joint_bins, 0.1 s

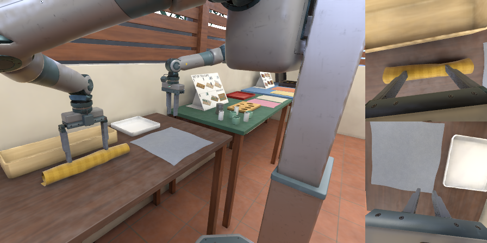R joints 66 34 -91 100 -113 79 -22, 563 -159 108, 0 1 -100, 100 0 0, 39. L joints 58 52 -89 99 66 -70 50, 540 333 55, 0 0 -100, -2 -100 0, 128. Torso joints 880. Base. Camera -155 619 430, 60 -73 -33, -76 -65 4

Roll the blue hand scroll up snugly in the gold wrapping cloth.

128 128 128 128 128 128 128 78 131 125 126 121 131 129 125 255 128 128 128 128
